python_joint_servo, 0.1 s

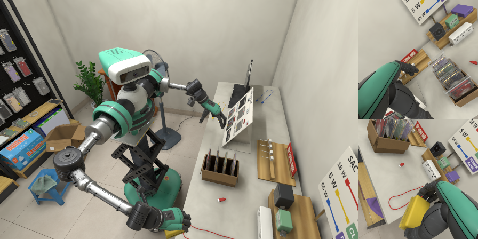R joints -23 100 18 81 130 -60 -56, 467 -489 1058, -1 0 -100, 76 65 -1, 71, tips 15 3 124, 21 89 125, 3 90 125, -12 90 122, -27 85 109. L joints 82 14 -55 99 44 -110 61, 496 -10 1191, 0 0 -100, -100 0 0, 96, tips 15 12 123, 23 -106 124, 6 -106 125, -10 -40 66, -22 -39 60. Torso joints 324. Base. Camera 627 -747 1828, -30 71 -63, 93 36 -5
right.servo_j([-0.405, 1.744, 0.316, 1.417, 2.272, -1.041, -0.976])
right.gripper.move(0.071)
right.move_thumb(0.015, 0.003, 0.124)
right.move_index(0.021, 0.089, 0.125)
right.move_middle(0.003, 0.090, 0.125)
right.move_ring(-0.012, 0.090, 0.122)
right.move_little(-0.027, 0.085, 0.109)
left.servo_j([1.436, 0.252, -0.959, 1.726, 0.775, -1.924, 1.066])
left.gripper.move(0.096)
left.move_thumb(0.015, 0.012, 0.123)
left.move_index(0.023, -0.106, 0.124)
left.move_middle(0.006, -0.106, 0.125)
left.move_ring(-0.010, -0.040, 0.066)
left.move_little(-0.022, -0.039, 0.060)
torso.move(0.324)
base.move(0.000, 0.000, 0.000)

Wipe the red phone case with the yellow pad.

right.servo_j([-0.407, 1.748, 0.316, 1.418, 2.273, -1.039, -0.973])
right.gripper.move(0.056)
right.move_thumb(0.015, 0.018, 0.124)
right.move_index(0.021, 0.081, 0.125)
right.move_middle(0.003, 0.086, 0.125)
right.move_ring(-0.012, 0.087, 0.122)
left.servo_j([1.435, 0.255, -0.957, 1.727, 0.776, -1.921, 1.064])
left.move_middle(0.005, -0.106, 0.125)
left.move_ring(-0.010, -0.040, 0.067)
base.move(-0.004, 0.003, -0.068)
